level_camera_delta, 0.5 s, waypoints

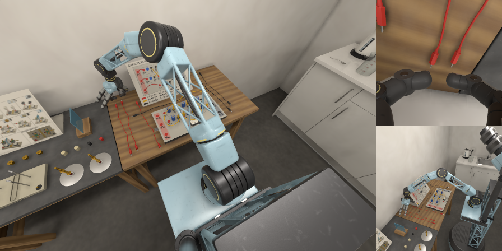R -500 716 725, -19 98 10, -74 -8 -66, 20, tips 0 -23 158, 30 122 159, 0 20 160, -30 124 157. Base. Camera 790, 0 83 56, 100 0 0

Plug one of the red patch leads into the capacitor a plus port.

R506565485500503500499t500500500i500504496m500500500r500500500 B500500500
